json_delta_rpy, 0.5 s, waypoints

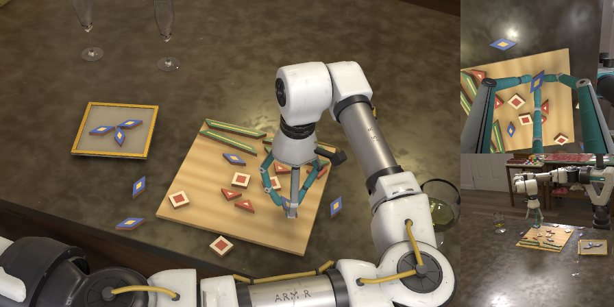R 529 -294 868, 0 0 -100, -81 59 0, 24, tips 0 -18 200, 16 10 199, -16 10 200. Base. Camera -239 -502 1820, 64 28 -72, 40 -92 0

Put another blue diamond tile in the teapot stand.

{"arm": {"position": {"x": 41.0, "y": 189.0, "z": 11.0}, "rotation": {"roll": -0.2, "pitch": -0.3, "yaw": -5.0}, "grip": 0.05, "thumb": {"thumb_x": 0.0, "thumb_y": 4.4, "thumb_z": -1.3}, "index": {"index_x": -3.6, "index_y": -3.0, "index_z": -1.3}, "middle": {"middle_x": 4.4, "middle_y": -3.8, "middle_z": -1.5}}, "base": {"forward": -0.1, "left": 0.0, "turn_left": 0.0}}
